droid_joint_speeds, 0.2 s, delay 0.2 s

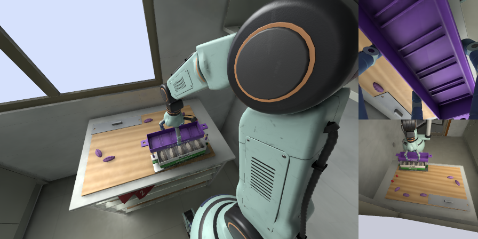R joints -12 12 116 -1 45 -108, 401 90 1027, 0 1 -100, -51 86 1, 110, tips 0 -61 147, 62 36 147, -50 26 147. Torso joints 302. Base. Camera 43 185 1552, 62 -21 -76, -32 -95 0

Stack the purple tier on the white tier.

[0.05, 0.16, 0.18, 0.00, -0.34, -0.04, 0.33, 0.000, 0.000, 0.000, 0.000, 0.000, 0.000, 0.000, 0.000, 0.000, 0.000, 0.000, 0.000, 0.00]
